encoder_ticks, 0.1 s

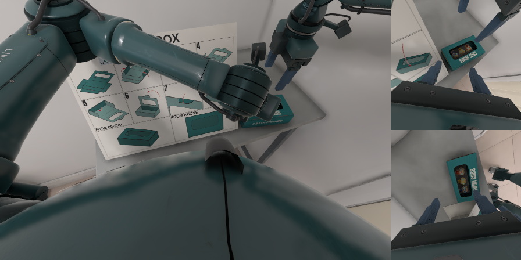R joints 109 36 -110 93 -78 78 130, 511 -168 956, 9 2 -100, -97 -24 -9, 80. L joints 91 8 -96 117 -134 81 90, 405 -100 938, 60 -30 -74, -43 -90 1, 66. Torso joints 345. Base. Head 7 57. Camera 99 9 1260, 54 7 -84, 12 -99 0
3293,2463,802,3108,1160,2934,3523,80,3082,2134,954,3377,520,2969,3067,66,345,0,0,2048,2127,2696

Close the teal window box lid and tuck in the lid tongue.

3297,2459,806,3098,1162,2937,3518,80,3093,2138,973,3398,549,2985,3066,70,345,0,0,2048,2127,2696
